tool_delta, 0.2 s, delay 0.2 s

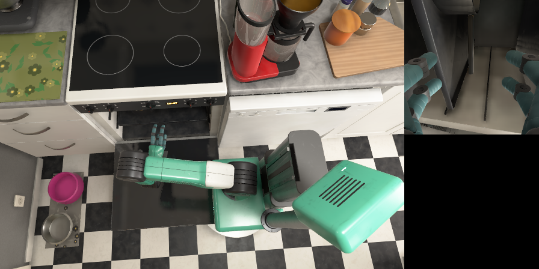R -204 1268 431, 9 19 98, 2 -98 19, 79, tips 18 -47 146, 18 48 147, -18 47 147, -18 -48 147. Camera 1771, 0 95 31, 100 0 0

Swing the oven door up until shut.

R460473406503506499501t500500500i500500500m500500500r500500500
